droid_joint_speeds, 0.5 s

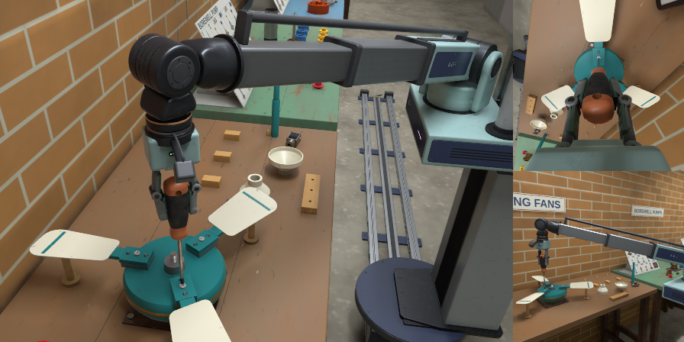R joints -52 102 262 262 0 -102 112, 645 756 1157, 0 0 -100, 87 49 0, 34. Torso joints 683. Base. Camera 449 1321 1601, 11 -83 -54, -99 -14 2

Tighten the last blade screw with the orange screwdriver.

[0.01, 0.00, -0.004, -0.004, 0.01, 0.00, -2.10, 0.74, 0.000, 0.000, 0.000, 0.000]
